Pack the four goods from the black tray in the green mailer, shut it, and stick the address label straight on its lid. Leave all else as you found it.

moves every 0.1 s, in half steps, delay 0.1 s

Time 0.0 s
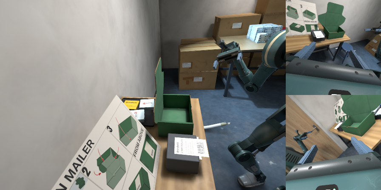C531 R603580440448516416427544553110e671632467 L609572306433532567570498571110e677622271

hold
B504499500
B513496500
B526492500
B539487500
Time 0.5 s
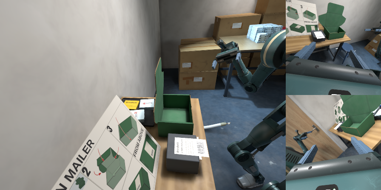C531 R600580440448516416427544553110e669632468 L606571306433531567570498571110e675622272

B549484500
B556482500
B561481500
B562480500
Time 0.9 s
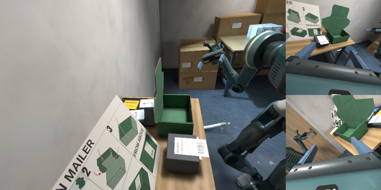C531 R578580443448516416427544553110e650632470 L584572309433531567570498571110e656622274

B559481500
B553482500
B545485500
B535489500
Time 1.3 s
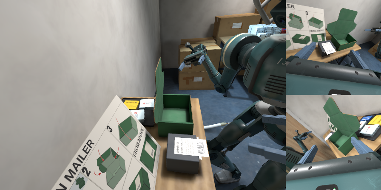C531 R555580446448516416428544553110e624632473 L561572312433532567570498571110e630622277

B523493500
hold
hold
hold
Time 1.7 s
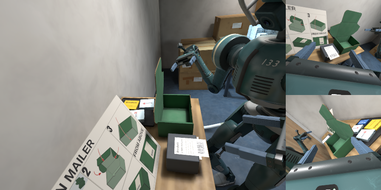C531 R544580448448516416428544553110e613632475 L550572313433532567570498571110e619622279

hold
hold
hold
hold
R493502502504496498500
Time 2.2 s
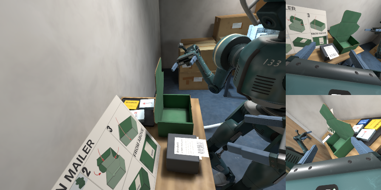C531 R545580447448516416427544553110e613632475 L551572313433532567570498571110e619622279

R483506504510492498500
R471512509518486497500
R461516511525482496500
R454516513529480494500
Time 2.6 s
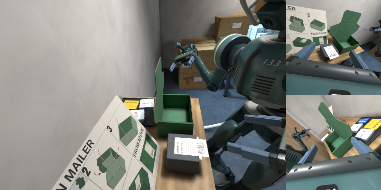C531 R542581448453522414425541552110e609629480 L550572313433532567570498571110e619622279

R453518514531478495500
R454518516531478495500
R453518514531480495500
R454518513531480498500
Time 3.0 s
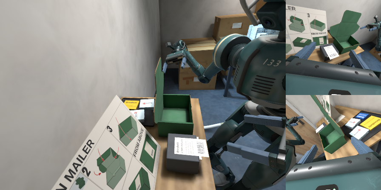C531 R532585451468542415418533547110e599618494 L550572313433532567570498571110e619622279

R454518513533480499500
R453518514533482499500
R451518516533482499500
R451518516534482501500
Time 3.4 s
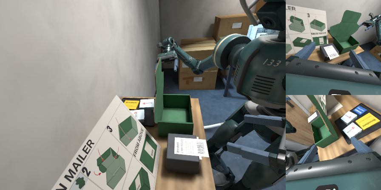C531 R522589453481561423412524541110e589604504 L550572313433532567570498571110e619622279

R450518514534482501500e455422524
R448520513534484504500e451432513
R443522511533484505495e445454496
R432528498529484510500
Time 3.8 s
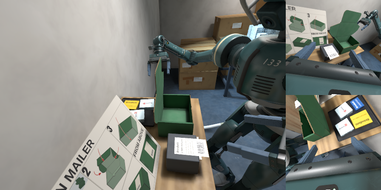C531 R512593456490578439407514534110e579588509 L550572313433532567570498571110e619622279

R424534480526482513493e429496466
R431542452522482511500e427508456
R445544430517480507500
R462552416509480502500
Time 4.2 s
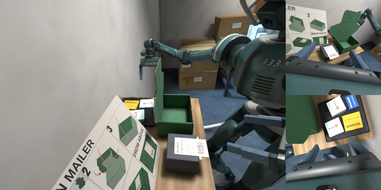C531 R497600453490588454403501523098e565586502 L550572313433532567570498571110e619622279

R478558419501482499500
R489552443497488500500
R497538468496494502500
R499520489
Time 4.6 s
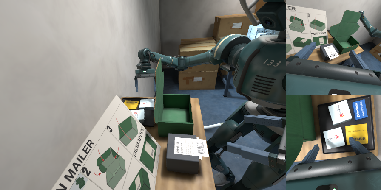C531 R492611437496590456401501510098e556592492 L550572313433532567570498571110e619622279

hold
hold
R500498500
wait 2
R499512489500498500497
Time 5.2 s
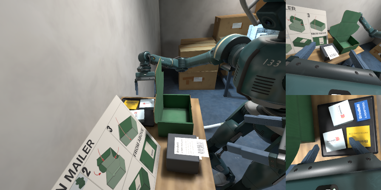C531 R492613436496589455400500509098e556593492 L550572313433532567570498571110e619622279

R499526480
R499538477
R499540483
R499540489
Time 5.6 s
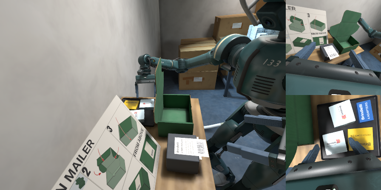C531 R492618432496589455400500508095e556595491 L550572313433532567570498571110e619622279

R498536496
R500532500
R500526500
R500516500
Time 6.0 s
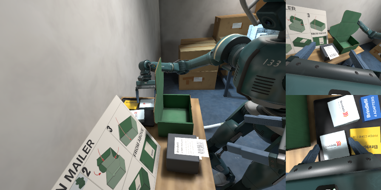C531 R492626431496589455400500508095e558598490 L550572313433532567570498571110e619622279

hold
hold
R500498500500498500497
R500498500500498500497
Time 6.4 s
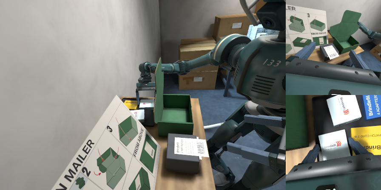C531 R492628431496589455400500508095e558599490 L550572313433532567570498571110e619622279

R500500500500500500497
hold
R500500500500500500497
hold
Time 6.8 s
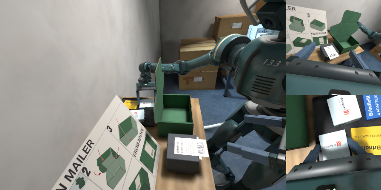C531 R492628431496589455400500508089e558599490 L550572313433532567570498571110e619622279

R500500500500500500497
hold
R500500500500500500497
R500500500500500500497
R500500500500500500497
R500500500500500500497
R500500500500500500497
R500498500500500500497
R500484500500500500497
R500464503499502501497
R503438518497506503497
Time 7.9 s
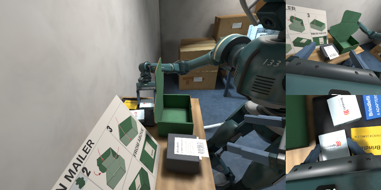C531 R492627431497589455400500508086e558598490 L550572313433532567570498571110e619622279

R508420536497512503497
R515420561496514504497e526470539
R525432578498514506497
R535446590499508504497
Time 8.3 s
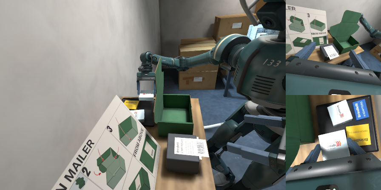C531 R493612438491588454401498515086e560593496 L550572313433531567570498571110e619622279

R548456591500502503497
R565470584504494498497
R581478572509486492500
R595484547515480484500
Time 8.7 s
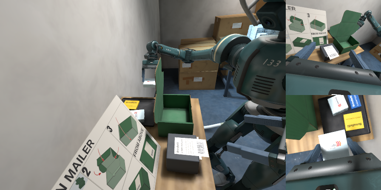C531 R503602457488588454402495518086e574583508 L550572313433531567570498571110e619622279

R603490522517476481500e547440526
R607494494516474479500e535466515
R609496471514474481500
R600496447508476485500e507528498
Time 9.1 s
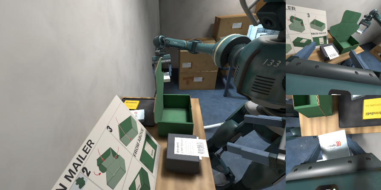C531 R523599463504593463400505502086e585571515 L550572313433531567570498571110e619622279

R588496428498482490497e495532493
R570494409488488495497e491518495
R553492398483496501497
R530490388479506506497
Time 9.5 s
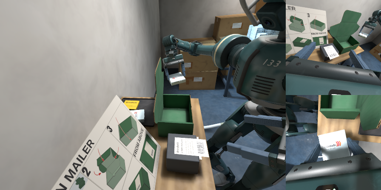C531 R541598449515593465401512489086e585575514 L550572313433532567570498571110e619622279

R510488383475514510500
R486488383477522514500
R470490383481528515497
R456494386491530513497
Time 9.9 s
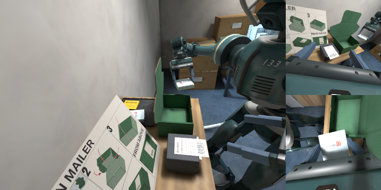C531 R545596426506587452400504496086e578578511 L550572313433532567570498571110e619622279

R451498392499530507497
R450504397506526502497
R452512404510520498497
R463512424508512497497
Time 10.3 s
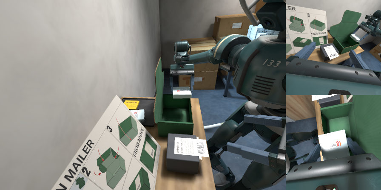C531 R536596404491587451401499516086e554590492 L550572313433532567570498571110e619622278

R476510449505506497500
R487504475
R495502490
hold
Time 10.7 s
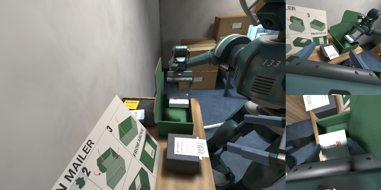C531 R530598393490589456402500521086e544591479 L550572313433532567570498571110e619622279

hold
R493512496
R486524495
R481540494
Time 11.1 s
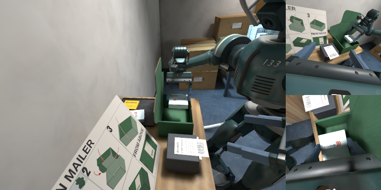C531 R529600392490589456402500521086e544591479 L550572313433532567570498571110e619622279

R483550493
R487558491
R494564492
R497566495
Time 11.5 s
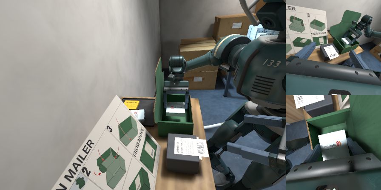C531 R526611390490589456402500521086e547596479 L550572313433532567570498571110e619622279

R498564496
R498554496
R500542497
R500530500
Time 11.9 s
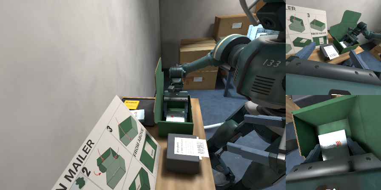C531 R526623389490589456402500521086e551601481 L550572313433532567570498571110e619622279

R500522500499500499510
R500512500
hold
R500500500
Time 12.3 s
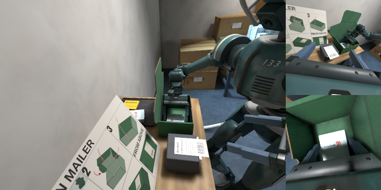C531 R526627389491589456402500521096e553603481 L550572313433532567570498571110e619622279

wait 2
R500484500
R500462500
R500430500
R506410505499498501500
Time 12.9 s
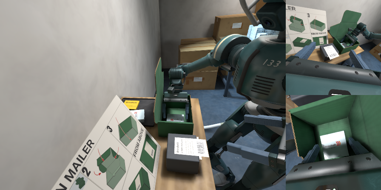C531 R526622389491589455402500521096e552602481 L550572313433532567570498571110e619622279

R526412525492492501500e498472520
R548432551484488500500
R561456576483484498500
R562472590486482495500
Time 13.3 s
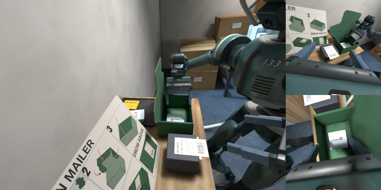C531 R532605396493585448401501515096e552596486 L550572313433531567570498571110e619622279

R554486599491482495500
R544494601495484493503
R529498585500488494500
R517500566503494497500
